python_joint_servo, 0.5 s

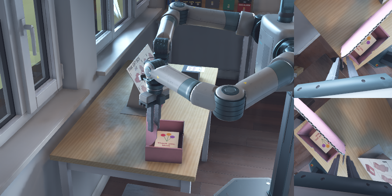R joints 98 15 -104 95 96 -77 48, 599 -4 188, 1 0 -100, 50 -87 1, 26. L joints 82 44 -80 96 84 -94 5, 641 270 186, 1 -1 -100, -72 -69 -1, 26. Torso joints 709. Base. Camera 710 1653 1000, -3 -90 -44, -100 3 0
right.servo_j([1.717, 0.262, -1.816, 1.650, 1.681, -1.352, 0.839])
right.gripper.move(0.026)
left.servo_j([1.428, 0.766, -1.397, 1.681, 1.465, -1.640, 0.094])
left.gripper.move(0.026)
torso.move(0.709)
base.move(0.000, 0.000, 0.000)

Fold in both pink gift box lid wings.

right.servo_j([1.764, 0.412, -1.831, 1.831, 1.703, -1.325, 1.163])
left.servo_j([1.587, 0.715, -1.358, 1.633, 1.590, -1.785, 0.252])
